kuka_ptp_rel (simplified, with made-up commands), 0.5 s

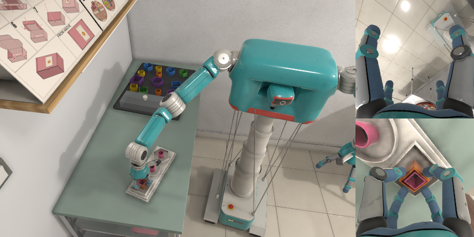R joints 45 43 -20 41 49 -86 0, 539 -517 911, 1 0 -100, 99 -14 0, 40, tips 0 -27 122, 26 0 122, 0 26 122, -26 0 123. L joints 87 54 -60 93 -81 104 -31, 474 213 1223, 0 0 -100, 0 -100 0, 126, tips 0 73 123, 73 0 123, 0 -73 123, -73 0 123. Torso joints 579. Base. Camera 1098 -183 1929, -69 -20 -69, -29 96 1

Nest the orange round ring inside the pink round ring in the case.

R: PTP_REL {A1 -13.61, A2 9.99, A3 7.07, A4 28.09, A5 5.47, A6 -11.52, A7 8.80}
R: GRIP(47.6)
R: SET_thumb({thumb_x 0.0, thumb_y -0.6, thumb_z 1.0})
R: SET_index({index_x 3.8, index_y 0.0, index_z 1.0})
R: SET_middle({middle_x 0.0, middle_y 3.0, middle_z 1.0})
R: SET_ring({ring_x -3.6, ring_y 0.0, ring_z 1.0})
